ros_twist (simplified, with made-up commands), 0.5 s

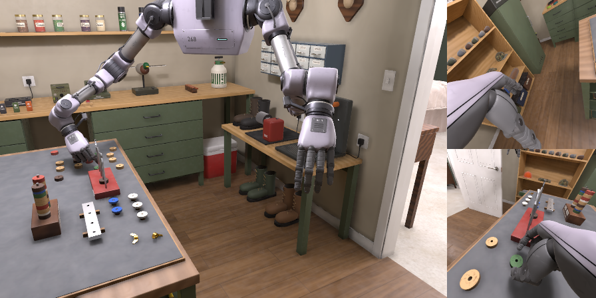R 283 -434 56, -33 26 -91, 69 72 -4, 22, tips 14 21 124, 23 72 126, 5 43 74, -11 40 66, -27 38 59. L 592 425 254, 0 0 -100, -100 0 0, 96, tips 15 12 123, 26 -105 124, 5 -106 125, -16 -106 122, -40 -102 103. Base. Camera 1306 455 584, -89 -29 -36, -31 95 0

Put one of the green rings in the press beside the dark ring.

right_twist: {linear: {x: 0.007, y: 0.009, z: -0.029}, angular: {x: 0.00, y: 0.00, z: 0.00}}
right_gripper: {position: 0.022}
right_thumb: {thumb_x: 0.000, thumb_y: 0.000, thumb_z: 0.000}
right_index: {index_x: 0.000, index_y: 0.000, index_z: 0.000}
right_middle: {middle_x: 0.000, middle_y: 0.000, middle_z: 0.000}
right_ring: {ring_x: 0.000, ring_y: 0.000, ring_z: 0.000}
right_little: {little_x: 0.000, little_y: 0.000, little_z: 0.000}
left_twist: {linear: {x: 0.000, y: 0.000, z: 0.000}, angular: {x: 0.00, y: 0.00, z: 0.00}}
left_gripper: {position: 0.096}
left_thumb: {thumb_x: 0.000, thumb_y: 0.000, thumb_z: 0.000}
left_index: {index_x: 0.000, index_y: 0.000, index_z: 0.000}
left_middle: {middle_x: 0.000, middle_y: 0.000, middle_z: 0.000}
left_ring: {ring_x: 0.000, ring_y: 0.000, ring_z: 0.000}
left_little: {little_x: 0.000, little_y: 0.000, little_z: 0.000}
cmd_vel: {linear: {x: 0.000, y: 0.000}, angular: {z: 0.000}}
